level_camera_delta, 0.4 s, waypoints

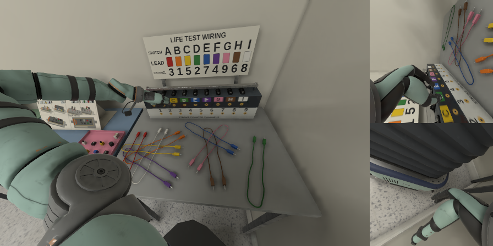R 220 965 -292, 19 88 -44, -23 47 85, 81, tips 13 -10 103, 18 89 104, 3 90 105. L -121 320 478, 33 74 58, -94 21 27, 12, tips 13 -22 104, 13 -57 105, 5 -37 62. Base. Head 41 37. Camera 1348, -7 68 73, 100 10 0

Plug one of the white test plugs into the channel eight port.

R500500500t500500500i500500500m500500500 L466567474474505532499t500500500i499500500m500500500 B500500500
